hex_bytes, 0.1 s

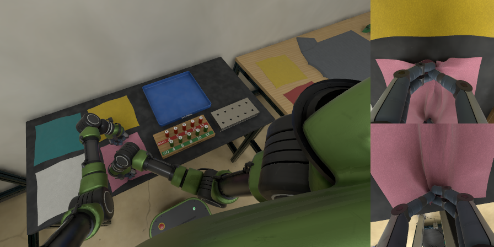R -278 851 205, 3 100 1, 94 -3 35, 0, tips 0 -3 141, 12 7 144, -12 6 144. L -346 849 382, -3 100 -1, 93 3 36, 0, tips 0 1 140, 12 -3 143, -12 -3 143. Base. Camera 866, 0 86 50, 100 0 0

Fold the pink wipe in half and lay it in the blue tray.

7FC80B7D8800800800FFF8008008008008008008008008008017FB7E7800800800FFF800800800800800800800800800800800800
